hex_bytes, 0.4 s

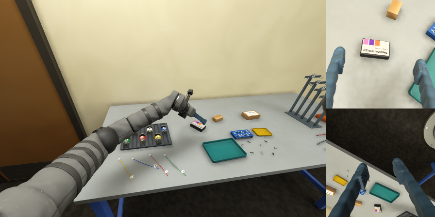R 624 256 100, 1 97 25, -66 19 -73, 45. L 189 462 649, 53 70 48, 68 -1 -73, 124. Camera 599, 0 53 85, 100 0 0

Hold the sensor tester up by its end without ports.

8058038076CD93458EA317787C7ACF8257FE7EB000
